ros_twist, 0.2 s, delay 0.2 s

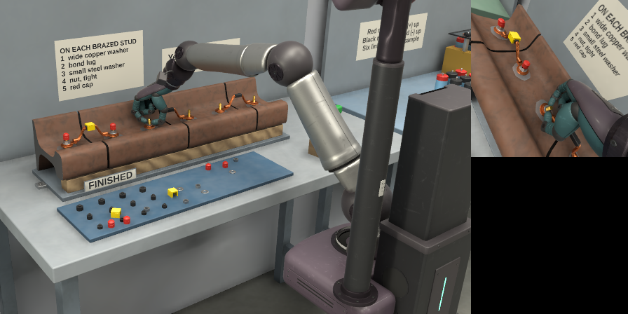R 687 187 899, 0 0 -100, 86 50 0, 6, tips 17 30 107, 19 57 108, 6 44 65, -11 42 58, -22 41 53. Base. Camera -711 1003 1539, 71 -57 -41, -61 -79 4

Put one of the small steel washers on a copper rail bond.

twist: {linear: {x: 0.000, y: 0.000, z: 0.000}, angular: {x: 0.00, y: 0.00, z: 0.00}}
gripper: {position: 0.012}
thumb: {thumb_x: -0.003, thumb_y: -0.025, thumb_z: 0.004}
index: {index_x: -0.002, index_y: 0.021, index_z: 0.002}
middle: {middle_x: 0.000, middle_y: 0.000, middle_z: 0.000}
ring: {ring_x: 0.000, ring_y: 0.000, ring_z: 0.000}
little: {little_x: 0.000, little_y: 0.000, little_z: 0.000}
cmd_vel: {linear: {x: 0.000, y: 0.000}, angular: {z: 0.00}}
